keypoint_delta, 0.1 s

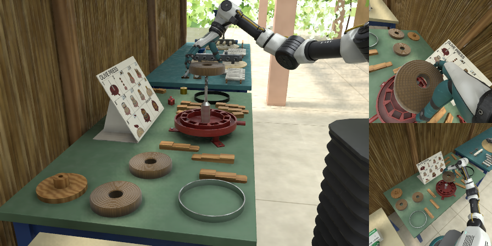R 82 283 1368, 3 99 -15, -94 -2 -34, 96, tips 15 -24 117, 22 121 114, 4 115 121, -12 113 118, -28 109 99. Base. Camera 560, 0 36 93, 100 0 0

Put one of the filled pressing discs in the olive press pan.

R500504498500499499500499499t498529508i497468509m502477503r500500500l500501499 B500500500
